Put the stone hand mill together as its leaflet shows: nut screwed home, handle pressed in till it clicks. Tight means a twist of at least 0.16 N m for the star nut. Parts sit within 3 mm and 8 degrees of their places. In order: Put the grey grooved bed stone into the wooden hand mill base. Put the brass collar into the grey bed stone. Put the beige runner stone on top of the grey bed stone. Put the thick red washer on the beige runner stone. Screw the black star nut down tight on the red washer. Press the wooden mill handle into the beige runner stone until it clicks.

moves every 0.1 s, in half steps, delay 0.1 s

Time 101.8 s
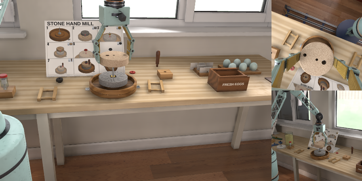C526 R479611556499600499409499459139e429442490

R498500501
hold
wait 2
R500494500
R501496497
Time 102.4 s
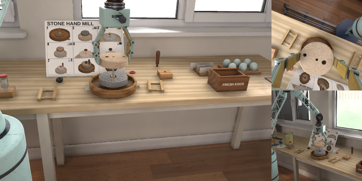C526 R479612556498600500409498459139e429443490

R501498497
R499498498
R500498500
R500498500499500498500
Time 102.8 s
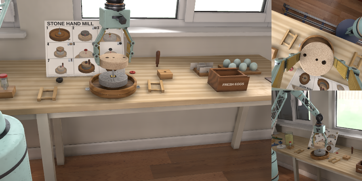C526 R479613556498600500409498459139e430443491

hold
R499496498
R500498500
R500502500
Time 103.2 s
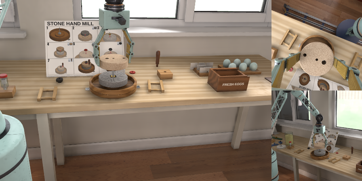C526 R479614556499600499409499459139e430444491

R500502500
R500502500
R500504500
R500504500
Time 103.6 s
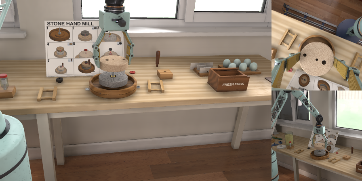C526 R479616556499600500409499459139e431445493

R499504498
R499502498
R500504500
R500504500
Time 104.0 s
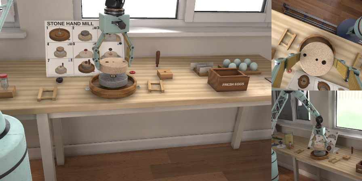C526 R479618556499600500409499459139e432445494

R500504500
R500502500
R500504500
R499504498
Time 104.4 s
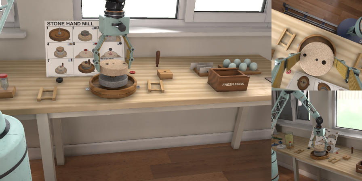C526 R479621556499600500409499459139e433447495

R499504498
R499504498
R500504500
R500504500
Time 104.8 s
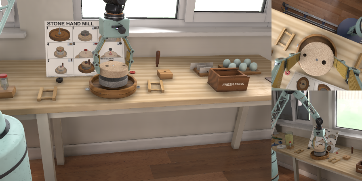C526 R479623555499600499409499459139e434448497

R500502500
R500504500
R500502500
R500500500
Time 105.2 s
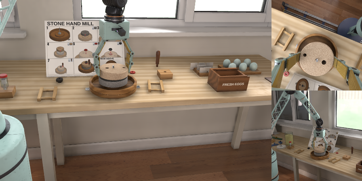C526 R479626556499600499409499459139e435449498

R500498500
hold
R500496500
hold
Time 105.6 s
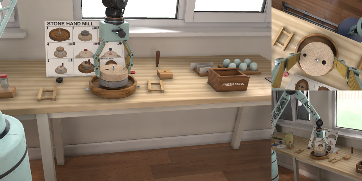C526 R479627556499600499409499459139e436449499

hold
hold
R500500500500500500517
hold
hold
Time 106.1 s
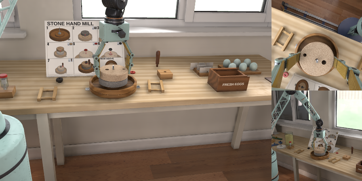C526 R479627556499600500409499459141e436449499

hold
hold
hold
R499496498
R500488500
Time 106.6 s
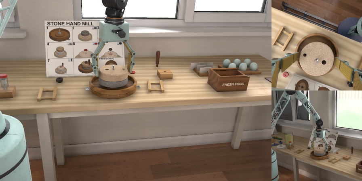C526 R479627556499600499409499459156e435449499

R500470500
R500450500
R501438504500496500500
R504438511500490500500
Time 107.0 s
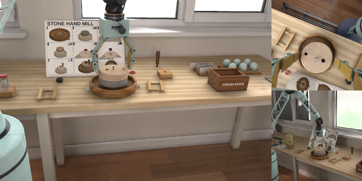C526 R479619556499600500409499459156e431445493

R511452526498480501500
R520470544499468503500
R529494562501454502500
R533508575500444500500
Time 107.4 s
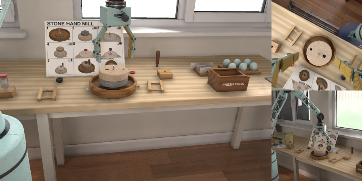C526 R482610563499600500418499443156e432446495

R537518585502438499460
R538526588502436499460
R539526586502436499460
R539524586504436499460
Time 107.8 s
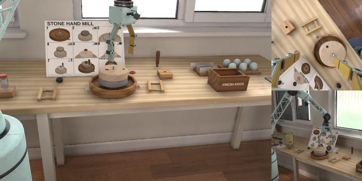C526 R490614580498600498452497412138e439456509

R539526586506436498460
R537528587506436498460
R536534583505440496460
R533542575505446496463
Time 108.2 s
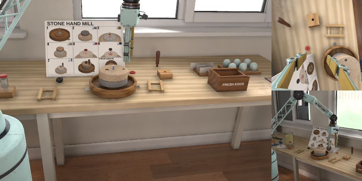C526 R498619598498600498498498400080e445468521

R525548557506458498500
R515554535506476498500
R507552514505490496500
R501546504
